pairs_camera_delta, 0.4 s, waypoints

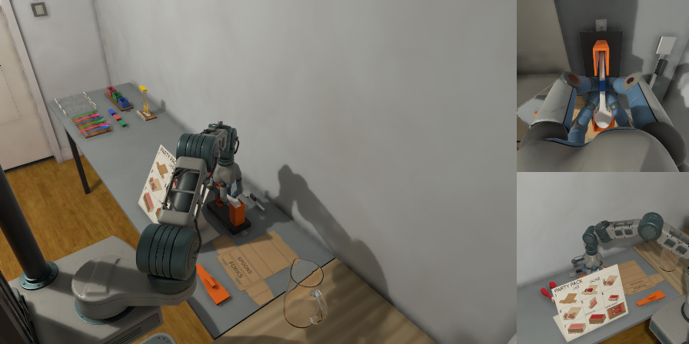R -118 94 1397, -2 80 59, 99 10 -10, 12, tips 0 -16 156, 14 0 157, 0 15 157, -16 0 157. Base. Camera 1012, 4 -80 -60

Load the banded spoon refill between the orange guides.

position x=-1 y=+26 z=+19 rotation rx=+0.2 ry=+0.0 rz=+0.0 grip=-12 thumb thumb_x=+0 thumb_y=+9 thumb_z=-4 index index_x=-18 index_y=+1 index_z=-10 middle middle_x=-2 middle_y=-18 middle_z=-10 ring ring_x=+19 ring_y=+1 ring_z=-11
